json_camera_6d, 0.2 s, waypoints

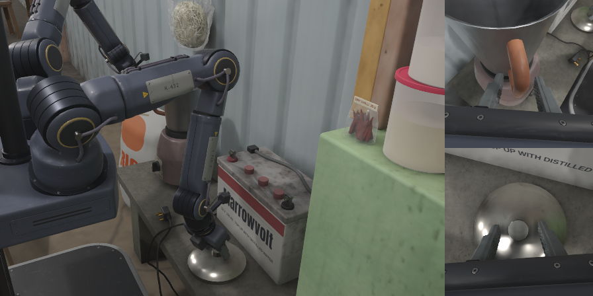R -15 278 1133, 26 66 70, 75 32 -58, 55. L -237 -157 1481, 61 79 3, -48 39 -79, 44. Camera 806, 3 -89 -45
{"right": {"position": [-0.015, 0.278, 1.133], "rotation": [0.603, -0.678, 0.420, 0.755, 0.315, -0.576], "gripper": 0.055}, "left": {"position": [-0.237, -0.157, 1.481], "rotation": [0.637, -0.466, -0.614, -0.476, 0.388, -0.789], "gripper": 0.044}}

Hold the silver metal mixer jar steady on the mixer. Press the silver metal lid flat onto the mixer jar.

{"right": {"position": [-0.015, 0.278, 1.134], "rotation": [0.603, -0.678, 0.421, 0.755, 0.315, -0.576], "gripper": 0.015}, "left": {"position": [-0.237, -0.157, 1.482], "rotation": [0.638, -0.465, -0.614, -0.476, 0.388, -0.789], "gripper": 0.004}}
